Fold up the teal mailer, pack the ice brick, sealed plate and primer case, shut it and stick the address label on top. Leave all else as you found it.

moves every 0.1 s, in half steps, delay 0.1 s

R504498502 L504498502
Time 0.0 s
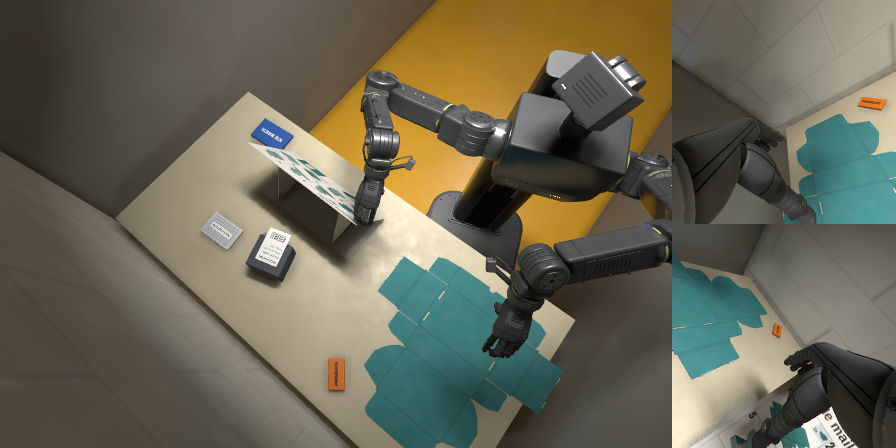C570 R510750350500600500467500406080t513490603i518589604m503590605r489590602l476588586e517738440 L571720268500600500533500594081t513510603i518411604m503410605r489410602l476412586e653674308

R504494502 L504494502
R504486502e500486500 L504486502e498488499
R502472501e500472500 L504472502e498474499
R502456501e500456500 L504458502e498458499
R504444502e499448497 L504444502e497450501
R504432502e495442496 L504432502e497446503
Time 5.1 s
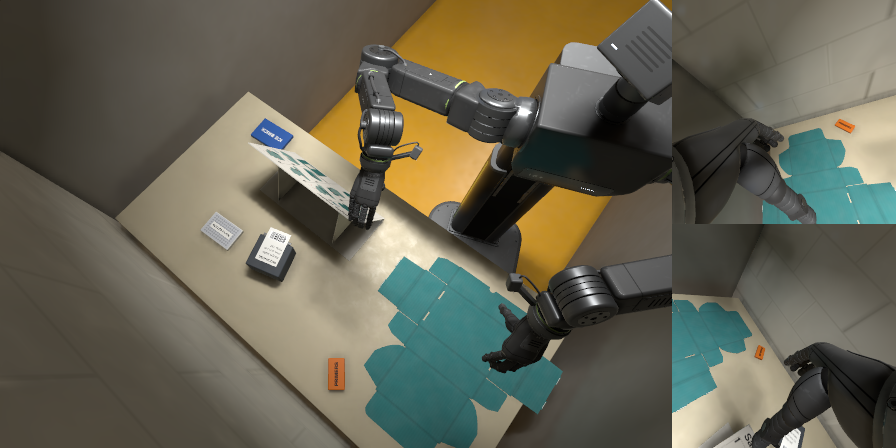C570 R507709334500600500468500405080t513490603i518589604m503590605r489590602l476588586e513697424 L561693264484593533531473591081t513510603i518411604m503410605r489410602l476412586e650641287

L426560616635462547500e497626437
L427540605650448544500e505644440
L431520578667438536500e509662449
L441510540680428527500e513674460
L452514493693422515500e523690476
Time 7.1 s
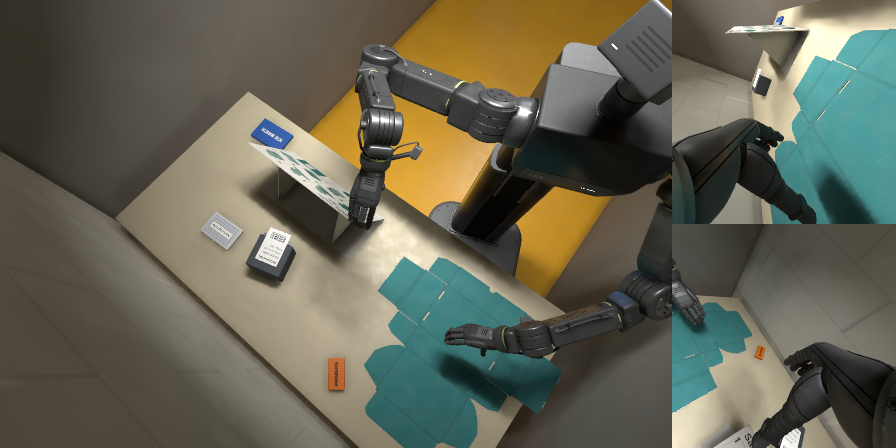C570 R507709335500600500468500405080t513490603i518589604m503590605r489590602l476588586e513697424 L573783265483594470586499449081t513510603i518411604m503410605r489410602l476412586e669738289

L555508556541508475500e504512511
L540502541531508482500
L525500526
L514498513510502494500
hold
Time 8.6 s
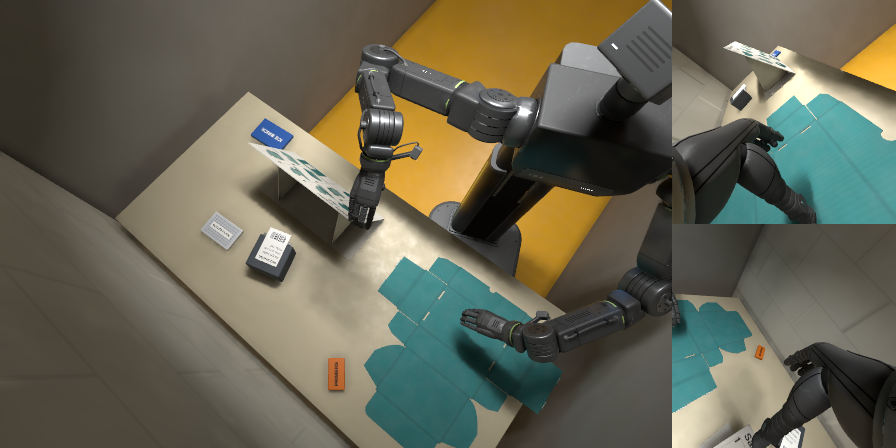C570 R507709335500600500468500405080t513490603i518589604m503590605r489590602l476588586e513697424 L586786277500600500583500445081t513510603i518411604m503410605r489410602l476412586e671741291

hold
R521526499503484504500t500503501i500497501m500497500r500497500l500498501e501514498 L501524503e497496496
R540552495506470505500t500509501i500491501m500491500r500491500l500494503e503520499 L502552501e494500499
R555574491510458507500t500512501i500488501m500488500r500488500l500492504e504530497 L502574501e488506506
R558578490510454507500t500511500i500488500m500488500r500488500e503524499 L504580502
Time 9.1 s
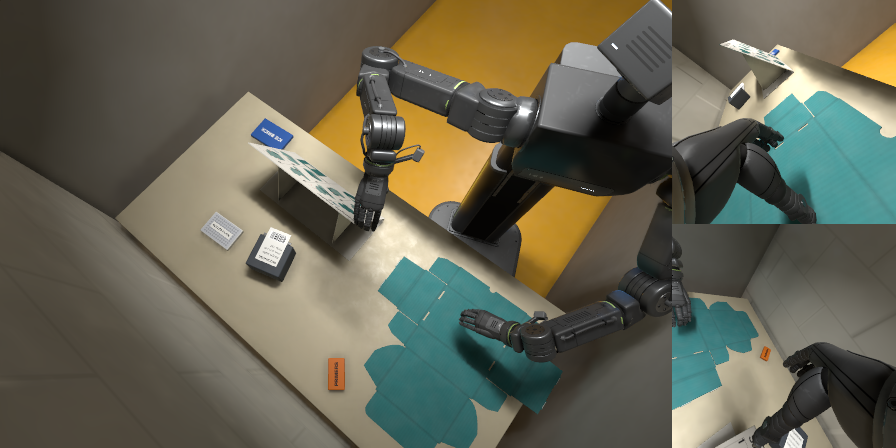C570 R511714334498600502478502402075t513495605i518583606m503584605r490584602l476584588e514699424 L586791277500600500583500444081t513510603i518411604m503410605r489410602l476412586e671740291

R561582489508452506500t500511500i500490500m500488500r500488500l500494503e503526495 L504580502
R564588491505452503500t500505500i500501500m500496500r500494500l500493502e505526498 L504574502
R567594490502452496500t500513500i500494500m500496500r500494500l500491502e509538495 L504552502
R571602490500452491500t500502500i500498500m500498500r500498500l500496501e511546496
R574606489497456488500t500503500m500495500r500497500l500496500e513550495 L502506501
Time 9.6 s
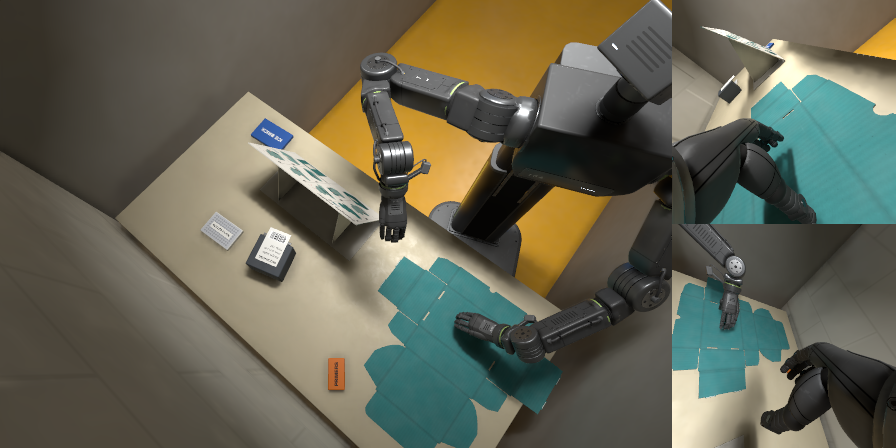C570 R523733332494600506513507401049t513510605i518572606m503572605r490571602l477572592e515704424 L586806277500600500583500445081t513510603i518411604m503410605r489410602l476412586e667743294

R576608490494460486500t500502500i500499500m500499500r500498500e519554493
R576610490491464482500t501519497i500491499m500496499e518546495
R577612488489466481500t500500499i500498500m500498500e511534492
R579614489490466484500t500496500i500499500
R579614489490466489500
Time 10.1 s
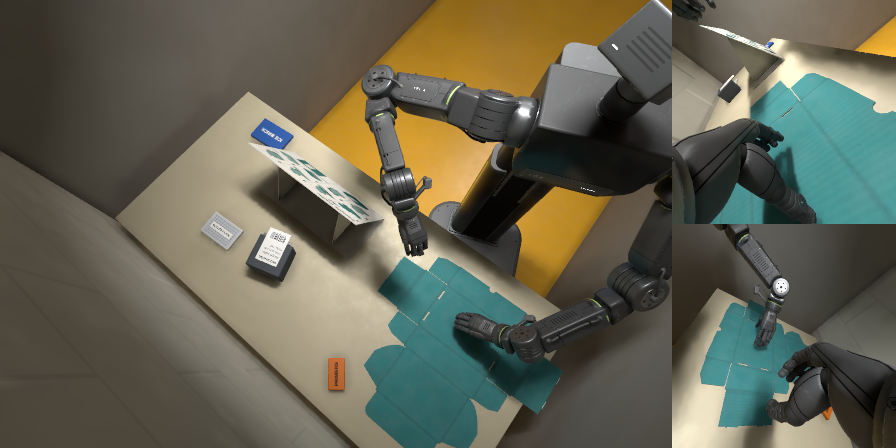C570 R539757329504600501541499409035t513519604i518566605m503567605r490568602l477570592e517714422 L586807277500600500583500445081t513510603i518411604m503410605r489410602l476412586e667743294

R579614489493464492500 L502500501
R577614488493464497500e489544448
R577614488493460501500e507568448
R577614488491458505500e527588453
R571612490492460507500e539588457
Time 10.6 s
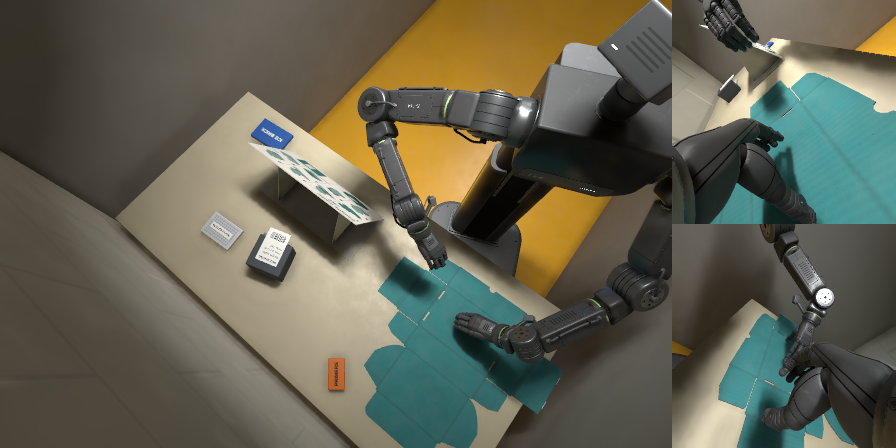C570 R555782326508600498564493423043t513511604i518567605m503567605r490568602l477570592e515721413 L586807277500600500583500445081t513510603i518411604m503410605r489410602l476412586e667744294

R562610492493466505500e543580461
R542606496496478505500e543566470
R523596498
R509566500499496502500
hold
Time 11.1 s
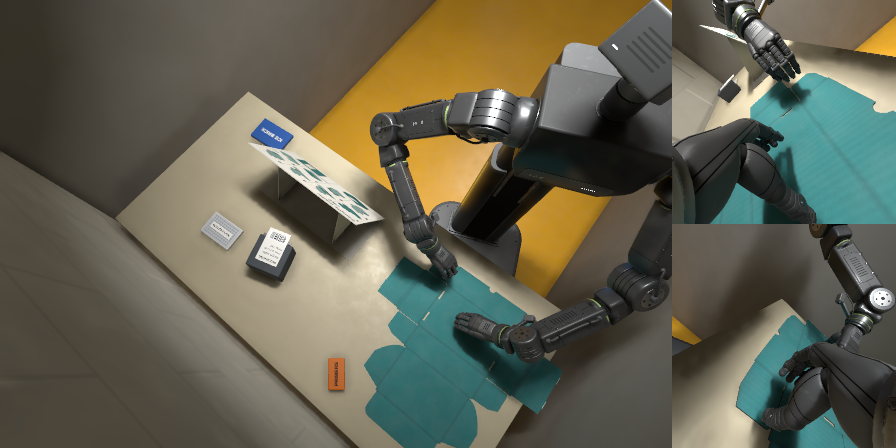C570 R565804324506600496578493437043t513511604i518567605m503567605r490568602l477570592e524737406 L586807277500600500583500445081t513510603i518411604m503410605r489410602l476412586e667744294

hold
R502500501
hold
hold
hold
hold
R504498502
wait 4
Rt500497500i500503500m500496499r500499500
Rt500491501i498510501m500482490r500487495l501495500
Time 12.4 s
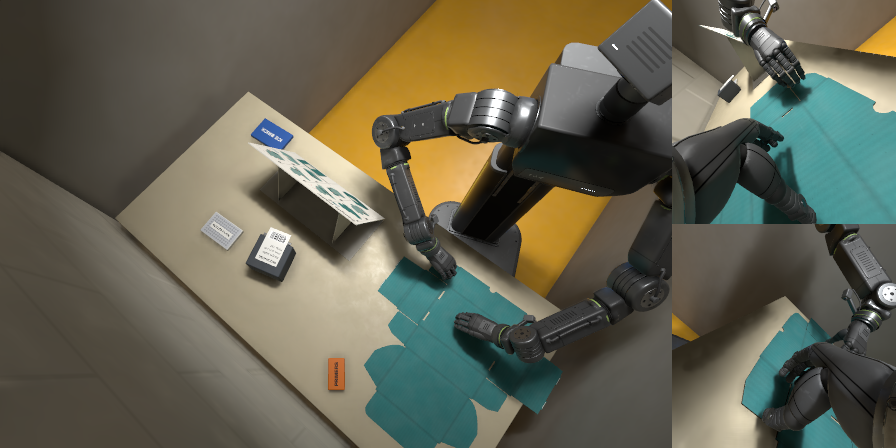C570 R565807324505600496578493438043t513511604i518567605m503567605r490568602l477570592e525739405 L586807277500600500583500445081t513510603i518411604m503410605r489410602l476412586e667744294

Rt500484500i496517500m501472474r501471481l503478495
Rt500482499i495518498m502475466r502469465l505465478
Rt500486498m502486471r502480462l504470463
Rm501496484r501492475l502485466
Rm500500491l501497481
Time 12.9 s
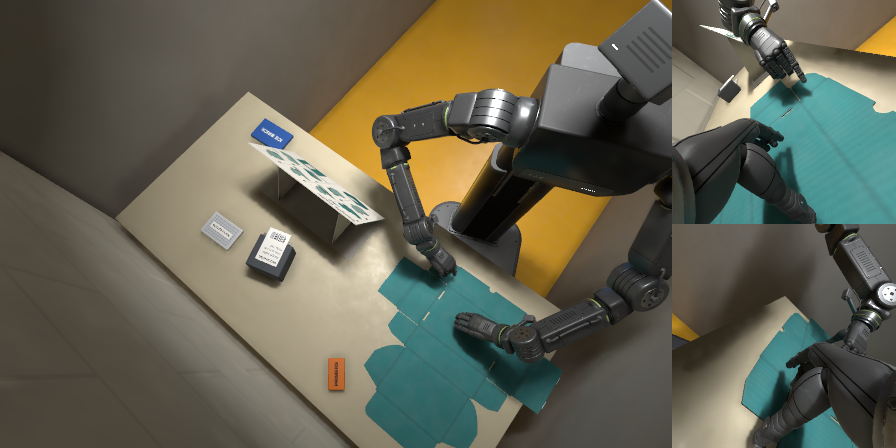C570 R565807324505600496578493438059t512491604i513588604m505536569r491534564l482533564e525739405 L586807277500600500583500445081t513510603i518411604m503410605r489410602l476412586e667744294

Rm500500496r500499495
R501500503t500502501i500497501m500500497r500501496l500500497 L501502503
R501514507t500508501i500492501l500501497 L501514507
R501526512t500511498i500489496 L501526512
R502524510t500512494i500488491 L502524510
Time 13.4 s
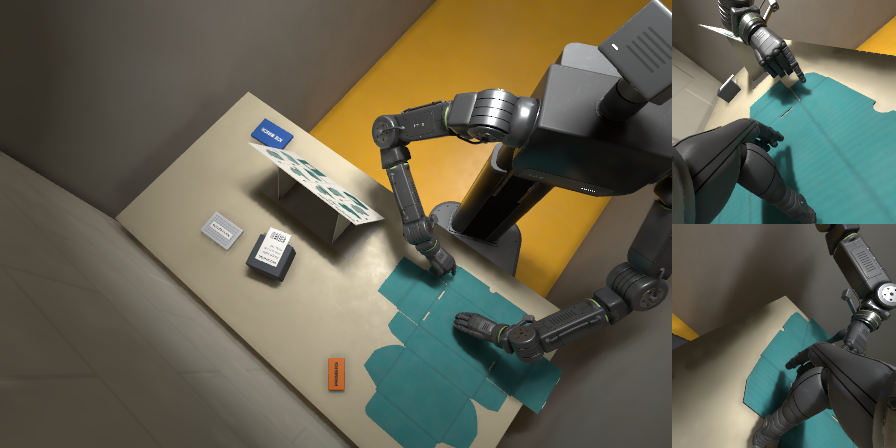C570 R565808325505600496578493437054t512493604i512583605m505536563r492534556l482533550e525739406 L586808278500600500583500445081t513510603i518411604m503410605r489410602l476412586e667744295

Ri500489487
Ri501492490
R502500501i500497495
Rt499496491i500498499
Rt499500488i500499500
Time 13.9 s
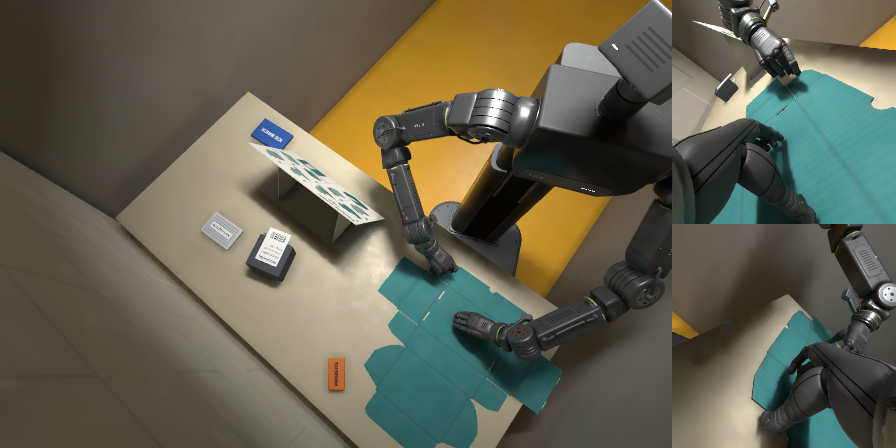C570 R565810325505600496578493438033t513506602i513569592m505536563r492534556l482533550e526740406 L586811279500600500583500445081t513510603i518411604m503410605r489410602l476412586e666745296

hold
Rt500503494 L504504502
Rt500503497 L504510502
Rt500501500i500498499 L504514502
Rt500504501i501495499m500500498r500500498l500500499 L502516501
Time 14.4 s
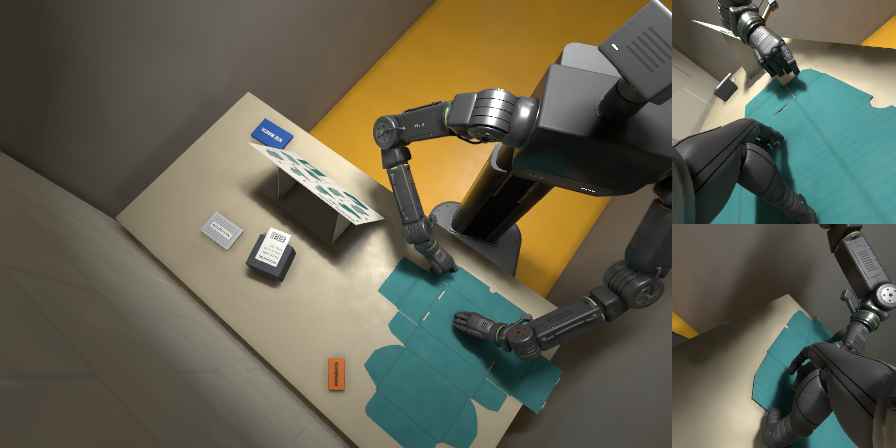C570 R565810325505600496578493438030t513509591i513567592m505536563r492534556l482533550e526740406 L586812279500600500583500445081t513510603i518411604m503410605r489410602l476412586e666745296

Rt500501500i500500499m500501500r500499500l500499500 L502518501
Rt500501498i499502500m500500501 L502520501
Rm500500501r500500501l500500501 L502522501
Rt500500499i500502501 L504524502
Lm499499502
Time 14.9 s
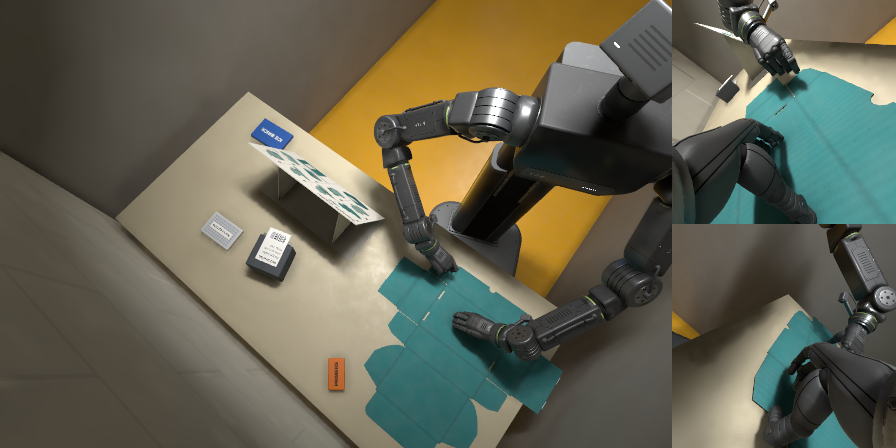C570 R565810326505600496578493438028t513511591i513567591m505537563r492533556l482533550e526740405 L585812279498600501583502445081t513511603i518411604m504411604r489410602l476412586e665745297

Lm499499503
hold
Lt500498501
Lm498498503
hold
R500508500 L504526502
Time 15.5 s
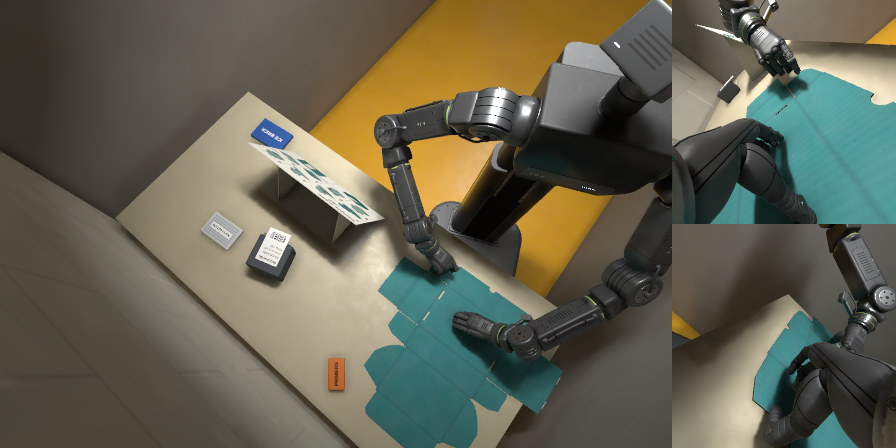C570 R565810326505600496578493438029t513511591i513568592m505537563r492534556l482533550e526740406 L586812279497600501583503445081t513511603i518411604m504411605r489410602l476412586e665745297

R501524498 L502528501t500498501
R504534497
R504530495
R503518493
R504508491
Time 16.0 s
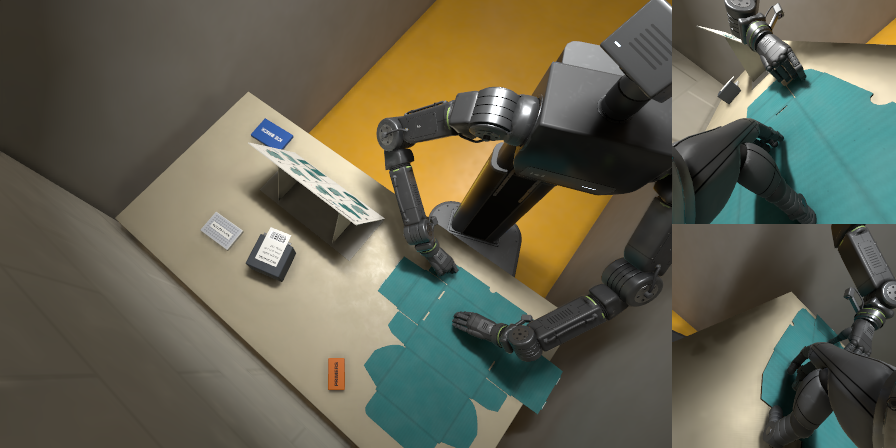C570 R566815326505600496578493438029t513511591i513568592m505537563r492534556l482533550e528742405 L586812279496600501583504444081t513511603i518411604m504411605r489410602l476412586e665745297

R507504490 Lm498497502
R509502491
R510498489 Lt500497501m497497502
R509494491
R508486493t500503499 Lm497496502
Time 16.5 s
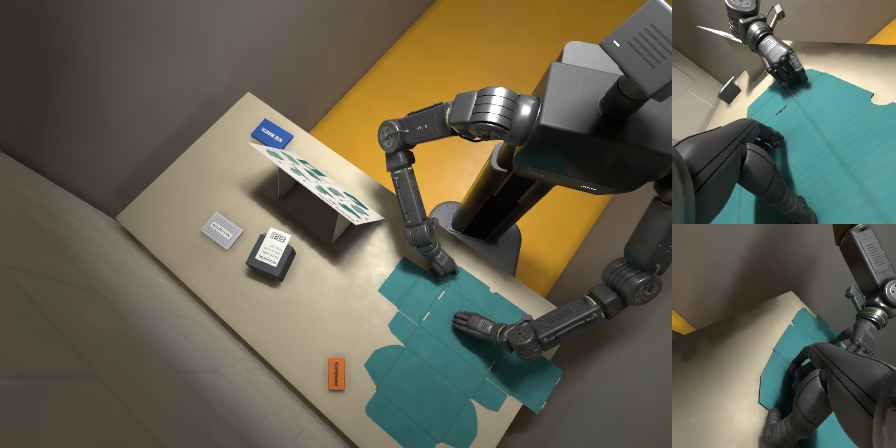C570 R567815325505600496578494438031t513508591i513568592m505537563r492534556l482533550e529743404 L585812279496600501583504444081t513512603i518411604m504412605r489410602l476412586e665745297

R506480492t500505499 Lt501496501
R508474493t500506498 Lm497495502
R510470489t500507497
R513464486 Lm497495501
R519458483t499508496
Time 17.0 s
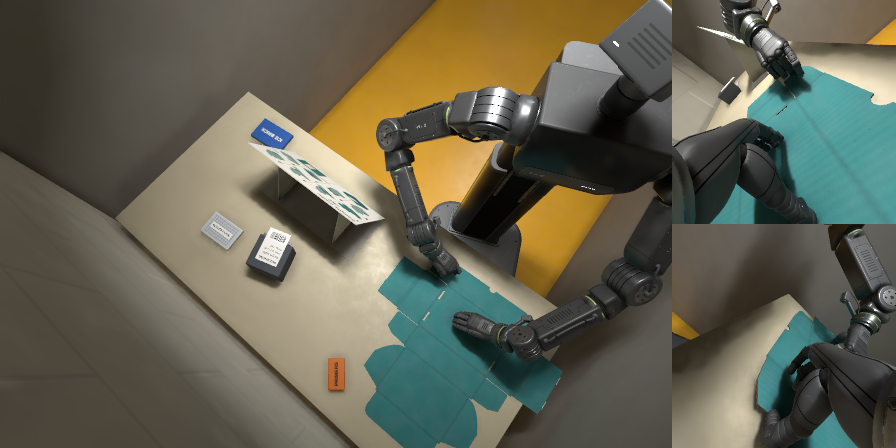C570 R568810324505600496578494438032t514508592i513568592m505537563r492534556l482533550e528742404 L585812279496600501583504444081t513511603i518411604m504411606r489410602l476412586e665745297

R527452477 Lt501496502
R536452471t498508496 Lt501495502m496494501
R546456460t499508496
R556464454t499507497
R561478447e541546460 Lm497493500
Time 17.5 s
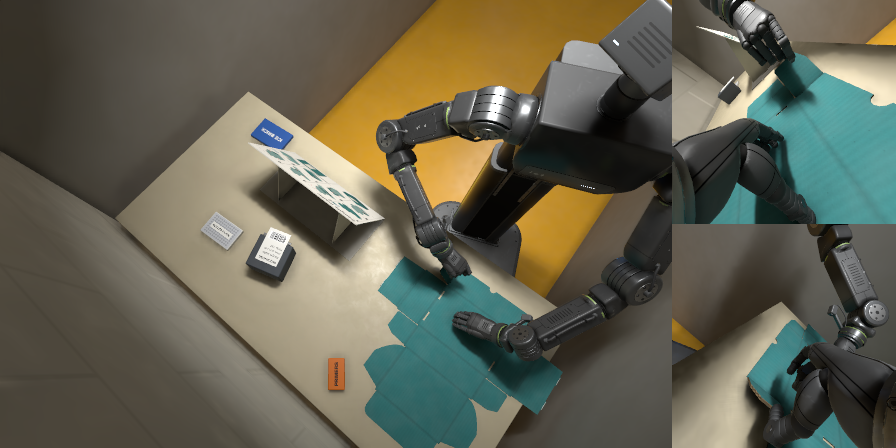C570 R573799320504600496578494437026t513514589i513568592m505537563r492534556l482533550e528742402 L586812279496600501583504444081t512511603i518411604m503411606r489410602l476412586e665745297

R562492445t500501499e550550455
R559504446t500497500
R557514450t500496501 Lt502496501
R550524457496500494500t500495501
R535534468489500486500t500495501 Lt502497501
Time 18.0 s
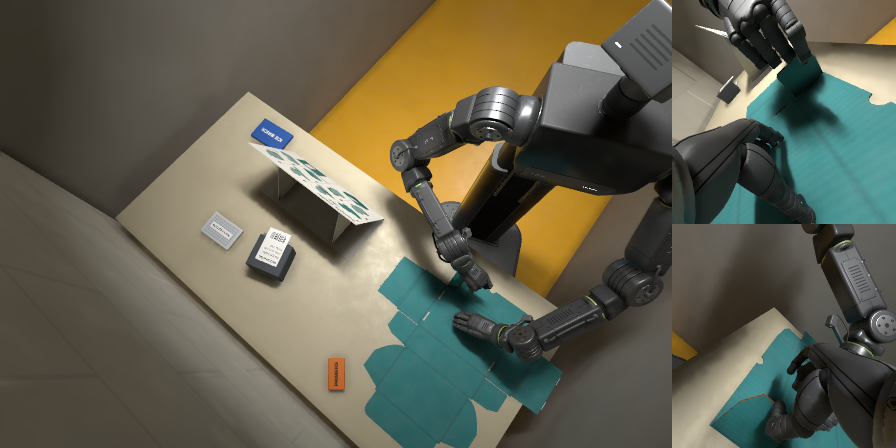C570 R587799309505600496578494438024t512516589i513568592m505537563r492534556l482533550e537752393 L586812279497600501583503444081t512510603i518411604m503410605r489410602l476412586e665745297

R524542478482500478500t501495501
R513548486480500473500t501495501
R506548492481500475500 Lt502497501
R501544494
R498536495 Lm497495501
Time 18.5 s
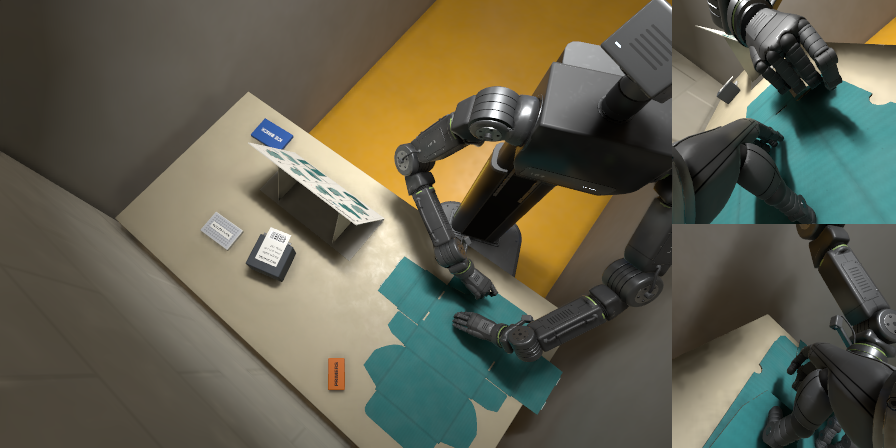C570 R592806305519597486576477440029t513510591i513568592m505537563r492534556l482533550e541754391 L586812279497600501583503444081t512510603i518411604m503410605r489410602l476412586e665745297

Rt500499499
hold
hold
Rt500500499
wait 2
Lt503497501
R497502496
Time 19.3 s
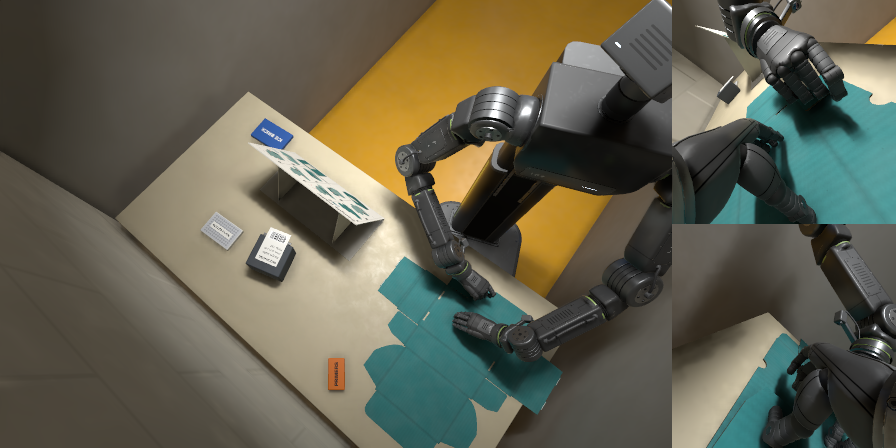C570 R592811304521596483575473440029t513511590i513568592m505537563r492534556l482533550e541755391 L586812279497600501583503444081t513510603i518411604m504410605r489410602l476412586e665745297

R495504496
hold
R495504497
Lt503496501
hold
hold
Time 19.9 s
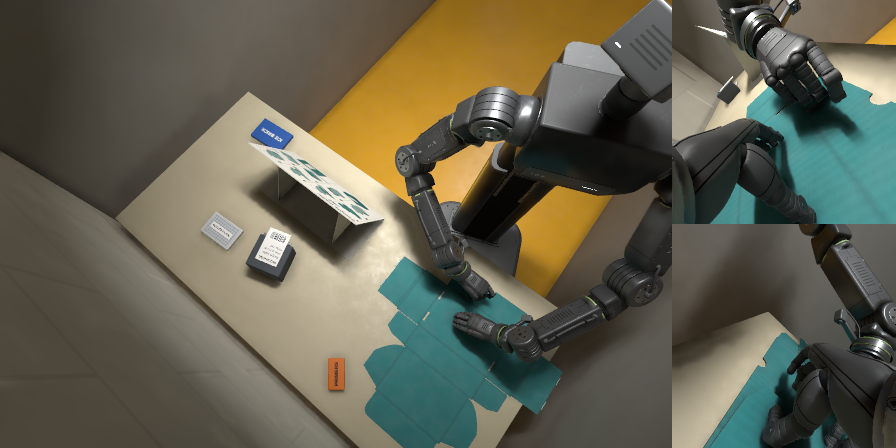C570 R592811304521596483575473440029t513511590i513568592m505537563r492534556l482533550e541755390 L586812278497600501583503444081t513510603i518411604m504410605r489410602l476412586e665745297

R484464510502500501500
R470426521503500504500 Lt503495501
R452400535505500504500e450460545 Lm496496501
R439400539505500504500 Lt503494501
R419424530506500505500t499500500 Lm496496501
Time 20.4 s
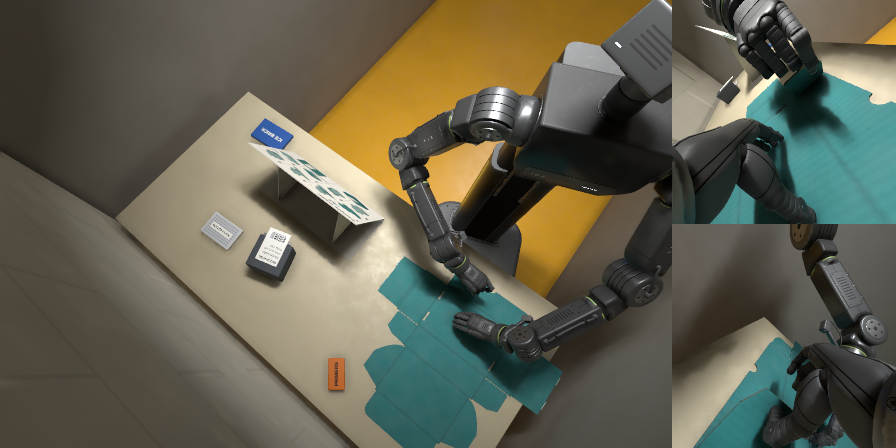C570 R587799308519597484576476439029t513511590i513568592m505537563r492534556l482533550e536751394 L586812278497600501583503444081t513510603i518411604m504410605r489410602l476412586e665745297

R399454511505500507500t499500500
R384484488505500507500t500501500 Lt503496501
R377506474506500505500t501500500 Lt503497500
R378518459506500505500
R382526450506500505500 Lm496497502
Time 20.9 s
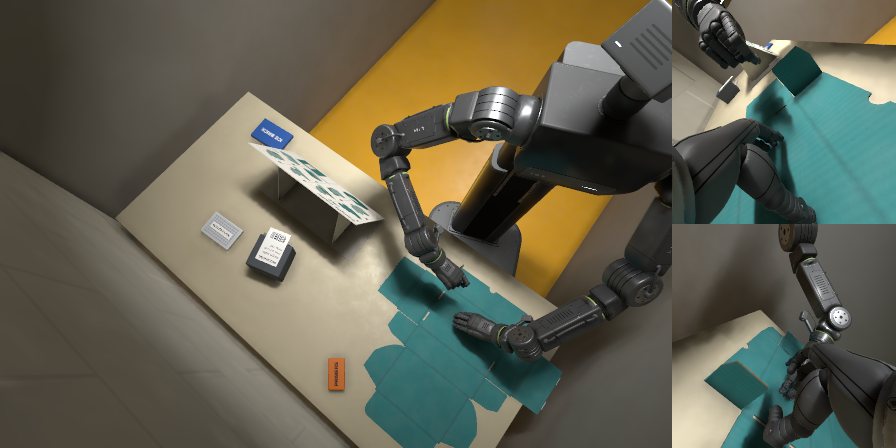C570 R565792309514598488577482439028t513511590i513568592m505537563r492534556l482533550e523741397 L586812278497600501583503444081t513510603i518411604m504409605r489410602l476412586e665745297

R389530435505500507500 Lt503496501
R400534423504500506500 Lm496498502
R406536415504500506500
R409536412505500507500
R412540411505500509500
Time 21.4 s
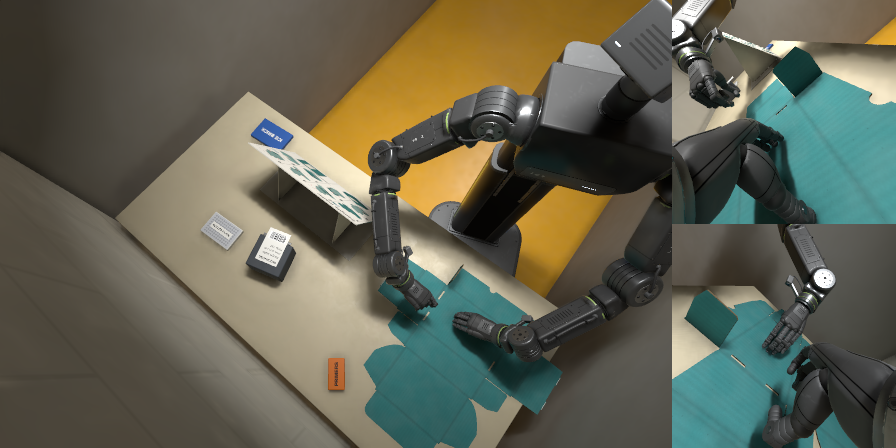C570 R543799294511599492578487438028t513511590i513568592m505537563r492534556l482533550e521741383 L586812278496600501583503444081t513511602i518411604m504410605r489410602l476412586e665745297

R417544415505502509500
R436560434505502509500
R457570455
R480566477502500505500 Lt502495501m496498501
R492552489
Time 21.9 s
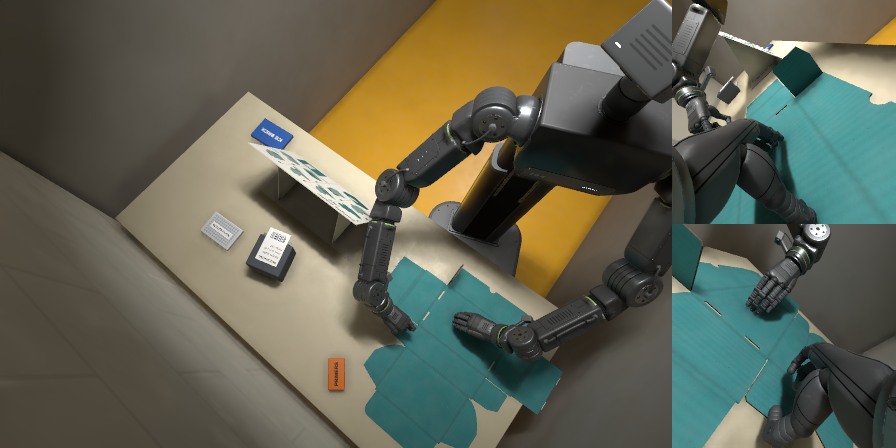C570 R529810280507600495578492438028t513511590i513568592m505537563r492534556l482533550e526743362 L586812278497600501583503444081t513511603i518411604m504410605r489410602l476412586e665745297

R500534496
R502522496 Lm495498501
R504512495
R506506492
R509504491
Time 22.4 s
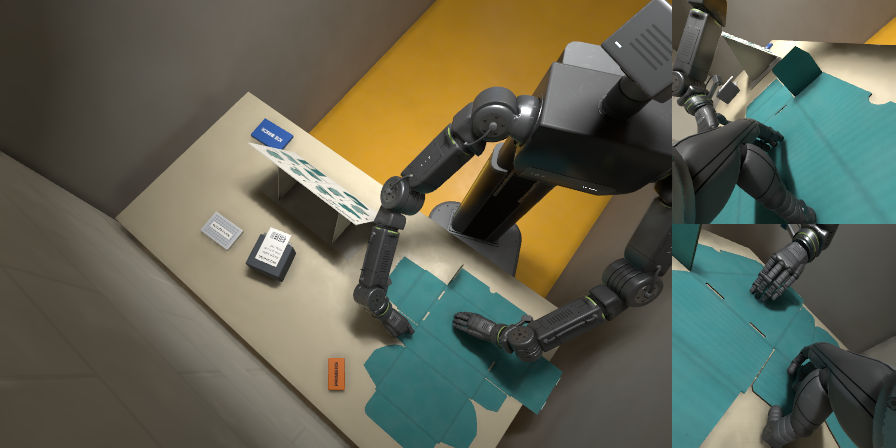C570 R529815279505600495578493438028t513511590i513568592m505537563r492534556l482533550e529744356 L586812278497600501583503444081t513510602i518411604m503410605r489410602l476412586e665745297

R511502490
R509498491t499501500 Lm496499501
R508492493 Lt502495501
R507486495t499504499
R508478493 Lm496498502
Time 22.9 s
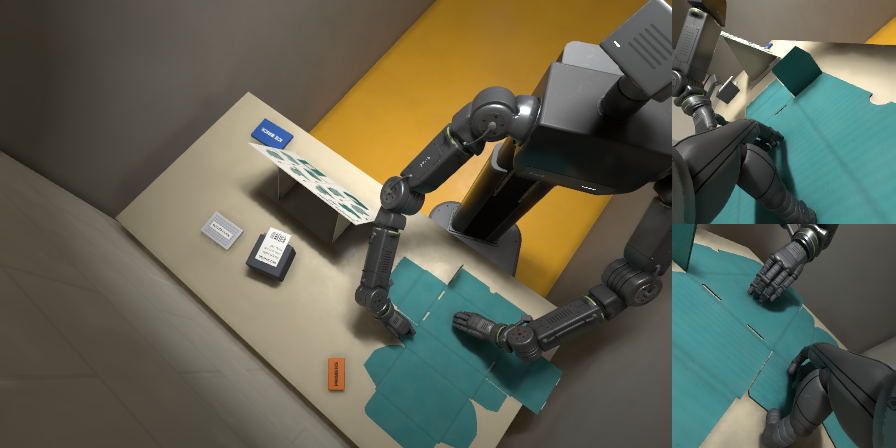C570 R530815278505600495578493438032t514508592i513568592m505537563r492534556l482533550e529744356 L586812279497600501583503444081t513511602i518411604m503410604r489410602l476412586e665745297

R511472492t499505498
R512466488t499506498
R518460486t499507497
R525456481t498507497 Lm496498503
R533454474 Lt501495501
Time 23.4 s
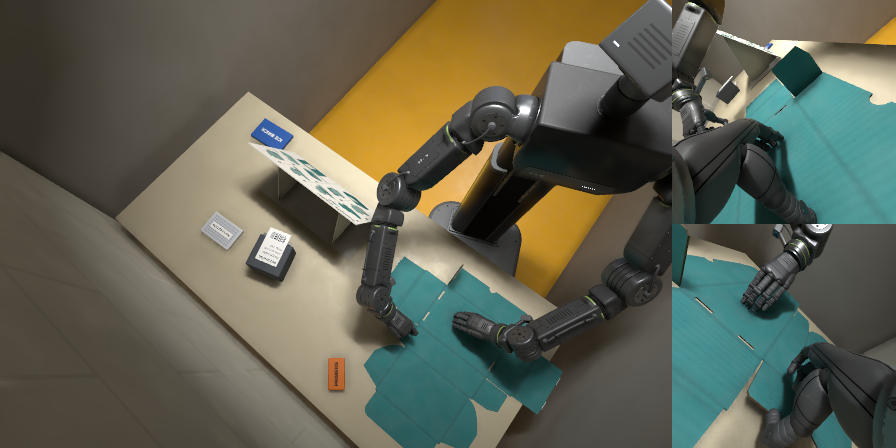C570 R531809278505600495578493437032t514508592i513568592m505537563r492534556l482533550e527743359 L586812279497600501583503444081t513511602i518411604m503411604r489410602l476412586e665745297

R543456465t498507496
R552462456t499507497 Lm496496502
R561472452 Lt501496501
R564490446
R563502448 Lm497496501
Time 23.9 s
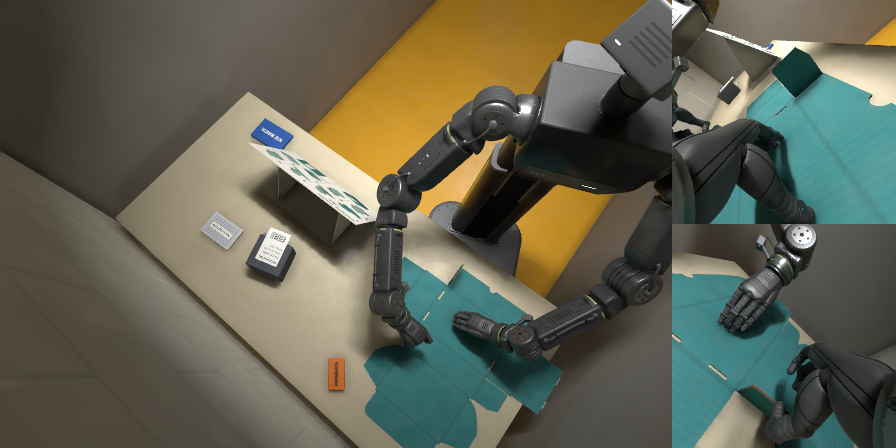C570 R540797270504600495578494437023t512516589i513568592m505537563r492534556l482533550e527742356 L586812279496600501583503444081t512509603i518411604m502411606r489410602l476412586e665745297

R560514449t500498500
R553524455499500497500t500496501
R542532463494500490500t500496501
R530540475486500482500t500495501 Lm497496501
R517546484479500474500 L501530503
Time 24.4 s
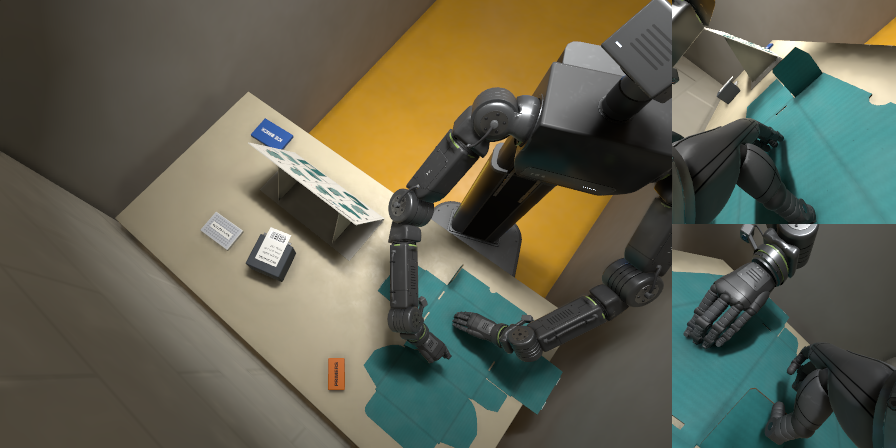C570 R552801261508600494578490438025t512515589i513568592m505537563r492534556l482533550e534743347 L586812279497600501583503444081t513509603i518411604m503410606r489410602l476412586e665745297

R510548489477500473500t500496500
R505546494485500481500 Lm497496500
R504542495 L501528503
R502530496t501498500
hold
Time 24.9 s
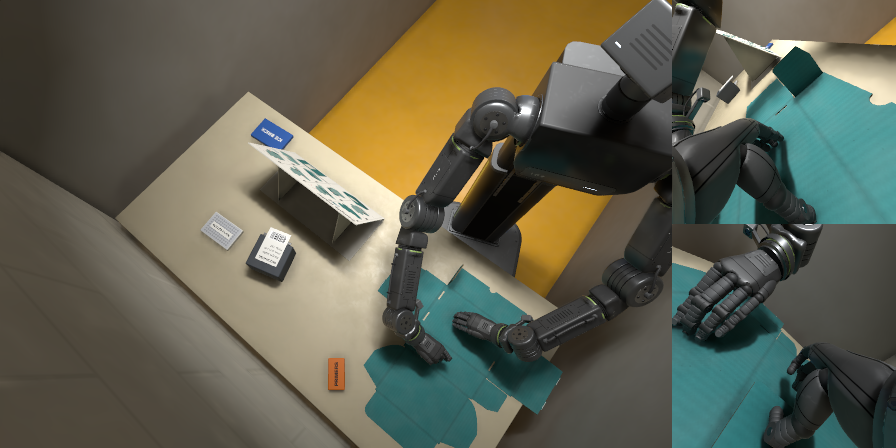C570 R555810259521596483575473440029t512511590i513568592m505537563r492534556l482533550e541746344 L586812279497600501583503444081t513509603i518411604m503410605r489410602l476412586e665745297

hold
hold
hold
R484464510 Lt500497501
R470426521t501500500
R454402536t501501499
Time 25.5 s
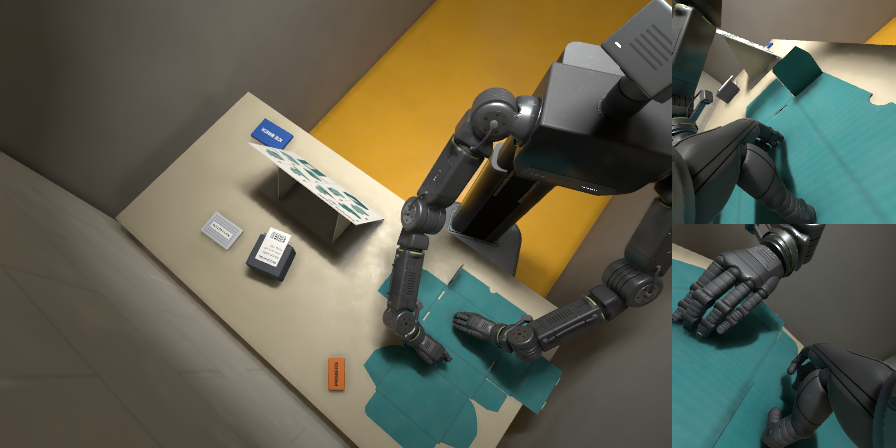C570 R555810258521596483575473440030t513510591i513568592m505537563r492534556l482533550e541746343 L586812278497600501583503444081t514509603i518411604m504410605r489410602l476412586e665745297

R445402545t500501499 Lt499497500
R446418543500500504500 Lm496496501
R451436536502502514500t499500500
R462458524503502526500
R470476517506502534500
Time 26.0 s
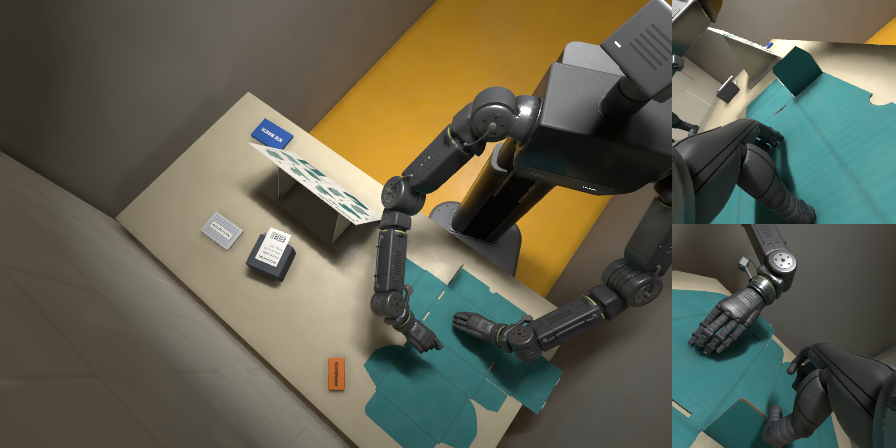C570 R545791266517597483576476440028t513511590i513568592m505537563r492534556l482533550e529744357 L586812279497600501583502444081t513509603i518411604m503410605r489410602l476412586e665745297

R476488508506502538500
R477492507505504540500e473480509
R483494503504502529500
hold
R496500500500500504500 Lt499497501
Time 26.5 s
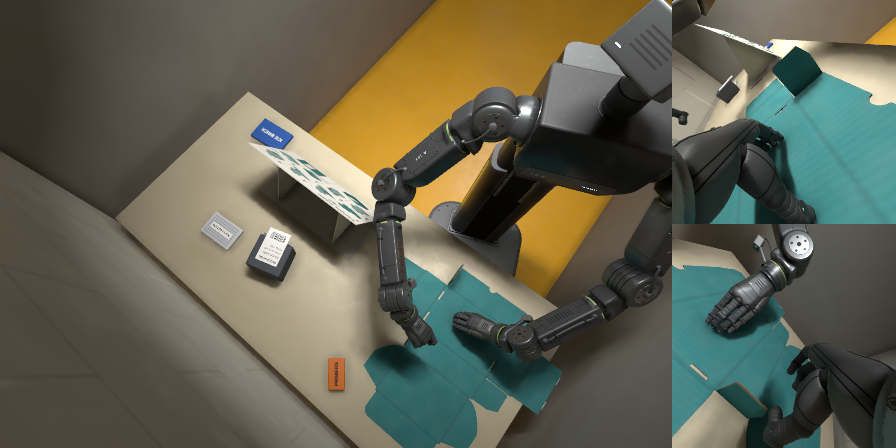C570 R539787269491599486578498437029t513511590i513568592m505537563r492534556l482533550e523740361 L586812279497600501583502444081t513509602i518411604m503410605r489410602l476412586e665745297

Lm497497502
hold
hold
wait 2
R500504500
Lm497496501
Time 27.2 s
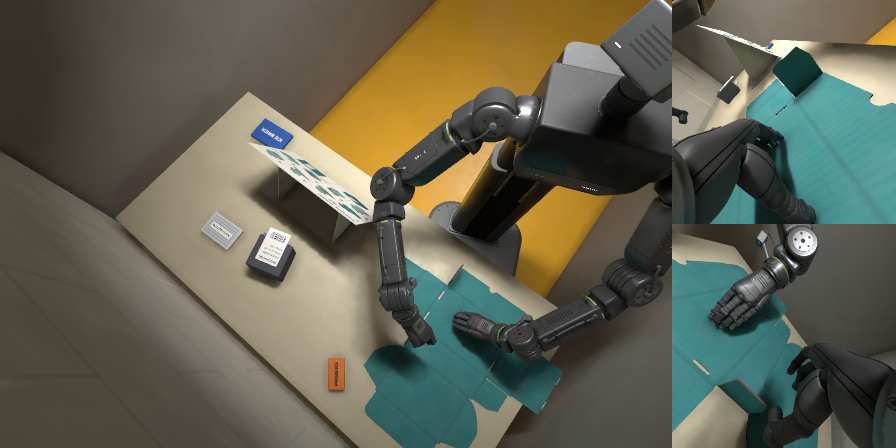C570 R538787269489598486578500437029t513511590i513568592m505537563r492534556l482533550e522740361 L586812279497600501583503444081t513509603i518411604m503411605r489410602l476412586e665745297

Lt498496500
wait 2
Lm497496501
Rt501499502i500502503m500500502
Rt502494509i500508510m499503517r500499509l500500502
Rt501487513i502516513m498521536r499507531l501500520
Rt500482510i503518508m498542538r497535545l498518538
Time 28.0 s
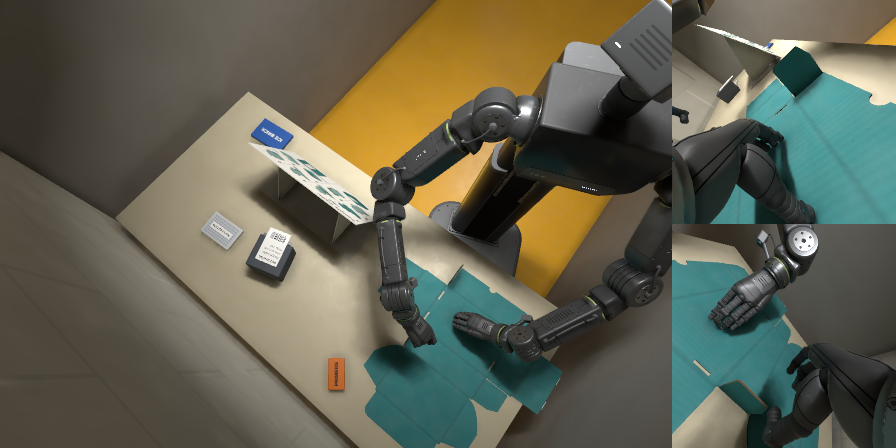C570 R539787270489598486578500437030t513510592i513569594m505536564r492534556l482533550e522740361 L586812278497600501583503444081t513509602i518411604m503410605r489410602l476412586e665745297

Rt499485504i505509503m499549525r498550537l494548535 Lt498497501
Rt499492501i503504500m500532508r499548517l493552517
Rt499496500m500517501r500525502l496534500 Lm497497501
Rr500513498l500515494
Rm500504500l500507496
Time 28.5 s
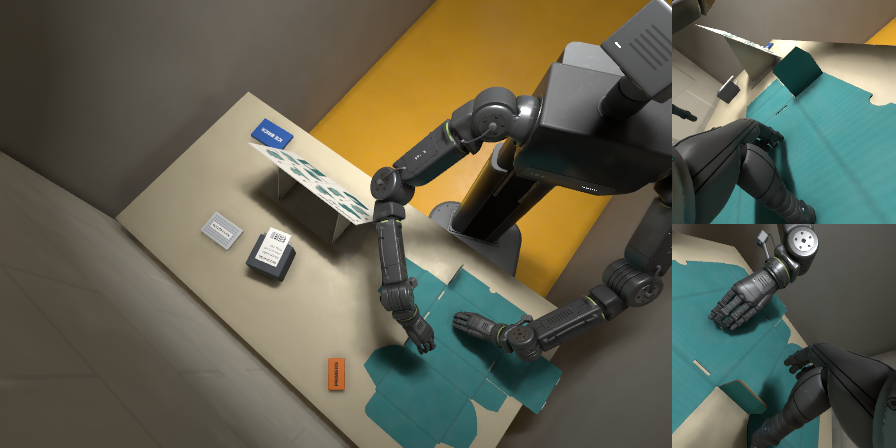C570 R539787270489598486578500437080t513490603i517588604m503585605r489582604l476578591e522740361 L586812279497600501583503444081t513509603i518411604m503410605r489410602l476412586e665745297

R498504499t500507501i500497501m500496500r500499499l501496502 L503518504t499488503i500503501m499501501r500503500l500502501
R498514499t500513501i500492501m500490500r500491500l500490504 L505478507t499488502i500509501m500508500r500509500l500506503
R498524499t500515501i500488501m500489500r500488500l500489504 L507434517t500489502i500512501m500512500r500512500l500508504
R500530500t500512500i500488500m500489500r500489500l500490502 L501396538i500512500r500512500
R503530504t500512500i500490500m500488500r500489500l500490501 L496382563499502497500t500494500i500511500m500511500r500512500l500506503
